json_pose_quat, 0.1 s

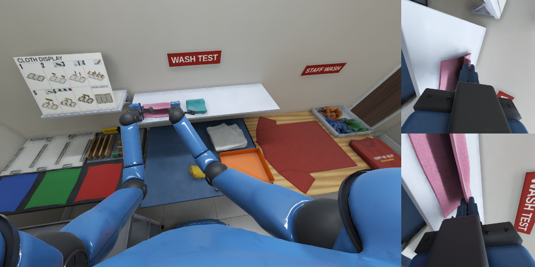R 768 77 1205, 89 9 -45, 45 4 89, 7. L 772 289 1206, 89 4 -46, 46 2 89, 3. Base. Head -6 52. Camera 105 -8 1761, 61 -7 -79, -11 -99 0
{"right": {"position": [0.768, 0.077, 1.205], "rotation": [0.349, 0.573, 0.632, 0.388], "gripper": 0.007}, "left": {"position": [0.772, 0.289, 1.206], "rotation": [0.360, 0.589, 0.618, 0.376], "gripper": 0.003}, "base": [0.000, 0.000, 0.000], "head": [-0.106, 0.906]}

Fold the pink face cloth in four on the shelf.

{"right": {"position": [0.763, 0.077, 1.203], "rotation": [0.352, 0.571, 0.630, 0.392], "gripper": 0.000}, "left": {"position": [0.768, 0.289, 1.202], "rotation": [0.365, 0.586, 0.615, 0.380], "gripper": 0.001}, "head": [-0.105, 0.908]}
